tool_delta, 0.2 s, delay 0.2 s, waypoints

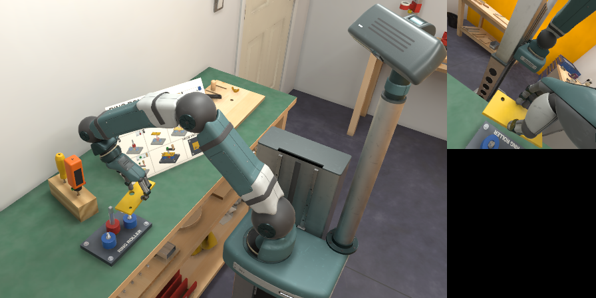R -203 940 971, 7 99 10, 85 -1 -53, 39, tips 15 20 124, 23 71 125, 4 76 125. Base. Camera 1133, 4 62 79, 100 -7 0

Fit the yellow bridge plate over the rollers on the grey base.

R502500499500499500486t505542483i497473489m500486495 B575500500
